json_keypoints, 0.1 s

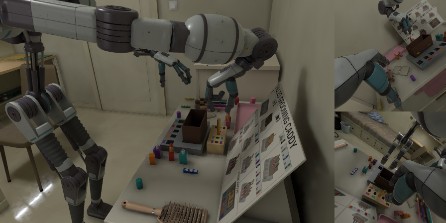R 786 -19 161, 0 0 -100, -100 0 0, 18, tips 21 31 153, 23 84 155, 9 55 93. L 531 247 157, 22 -4 -97, -96 18 -23, 119, tips 22 14 152, 30 -130 154, 6 -130 154. Base. Camera 864 -794 528, -31 84 -44, 95 31 -7
{"right": {"points": [786.1, -18.7, 280.9, 805.0, -18.8, 160.9, 767.3, -18.7, 160.9], "thumb": [21.0, 31.2, 153.4], "index": [22.8, 84.1, 154.6], "middle": [8.7, 54.5, 92.9]}, "left": {"points": [504.6, 251.9, 273.8, 464.6, 259.6, 141.2, 597.8, 235.2, 172.5], "thumb": [21.5, 13.6, 151.9], "index": [29.9, -129.7, 153.6], "middle": [5.8, -130.2, 154.5]}, "base": [0.0, 0.0, 0.000]}

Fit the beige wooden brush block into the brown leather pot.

{"right": {"points": [785.1, -18.3, 271.9, 803.9, -18.4, 151.9, 766.5, -18.3, 151.9], "thumb": [20.9, 31.4, 153.4], "index": [22.4, 84.7, 154.8], "middle": [8.6, 54.5, 93.3]}, "left": {"points": [504.4, 252.1, 273.9, 464.4, 259.8, 141.3, 597.6, 235.3, 172.6]}, "base": [0.1, 0.2, 0.000]}
